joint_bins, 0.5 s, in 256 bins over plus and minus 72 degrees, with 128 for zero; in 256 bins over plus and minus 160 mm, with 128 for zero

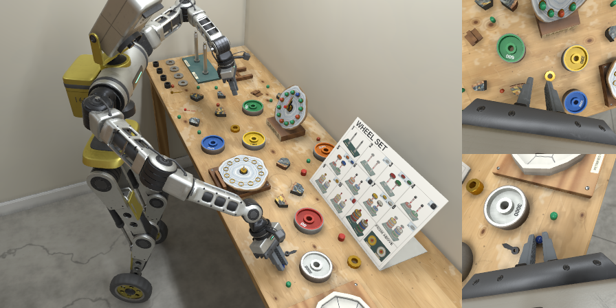R joints 81 43 -114 49 -108 36 55, 648 -469 23, 53 -28 -80, -48 -88 0, 14. L joints 114 63 -115 121 -98 72 59, 432 255 171, 29 1 -96, 0 -100 -1, 25. Torso joints 466. Base. Camera 541 -1175 1088, -6 74 -66, 99 10 2

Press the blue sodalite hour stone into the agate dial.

143 136 123 172 105 149 162 0 127 168 122 144 115 130 109 57 128 128 128 128
